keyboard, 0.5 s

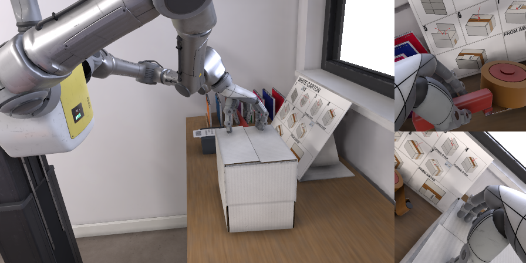R 114 338 829, 0 100 0, 99 0 14, 76, tips 11 5 134, 25 96 135, 6 97 136, -12 96 131. L 155 457 1176, -2 97 -23, -96 -9 -28, 17, tips 16 -33 134, 24 -67 136, 6 -65 135, -12 -63 131. Base. Camera 1365, -3 38 92, 100 9 0

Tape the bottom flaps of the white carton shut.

R> x25 thumb 0 16 0 index 0 -10 0 middle -1 -8 -2 L> d10 r48 s14 k9 l3 x15 index 0 2 -1 ring 0 -2 1
